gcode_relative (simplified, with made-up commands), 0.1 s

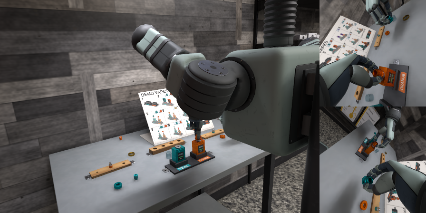R 415 -249 113, 0 0 -100, 26 97 0, 19, tips 13 22 104, 20 52 106, 5 54 105, -8 36 47. L 404 -48 107, 0 0 -100, -82 57 0, 18, tips 13 -23 104, 19 -54 105, 6 -54 105, -8 -36 47. Base. Camera -240 497 451, 85 -48 -24, -50 -86 -7

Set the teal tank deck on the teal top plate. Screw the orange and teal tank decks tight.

T1 G91 G1 X0.0 Y0.0 Z0.0 A0.0 B0.0 C0.0 S4.1
T2 G91 G1 X-0.2 Y0.3 Z0.0 A0.0 B0.0 C-2.7 S3.5
